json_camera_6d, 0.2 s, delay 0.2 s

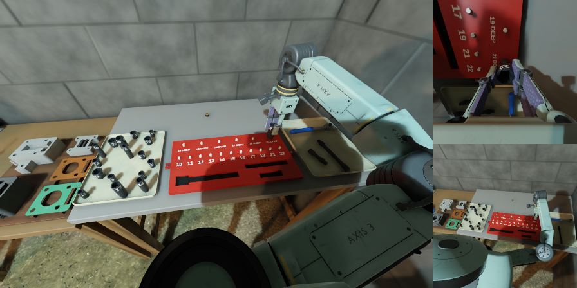R 220 -64 598, 0 69 73, -13 -72 68, 28. Base. Camera 460, 0 -69 -73
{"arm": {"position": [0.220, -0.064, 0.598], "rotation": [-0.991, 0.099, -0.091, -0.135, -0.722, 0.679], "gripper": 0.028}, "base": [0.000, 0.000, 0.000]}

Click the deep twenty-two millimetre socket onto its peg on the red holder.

{"arm": {"position": [0.219, -0.062, 0.600], "rotation": [-0.991, 0.096, -0.094, -0.135, -0.720, 0.681], "gripper": 0.000}, "base": [0.000, 0.000, 0.000]}
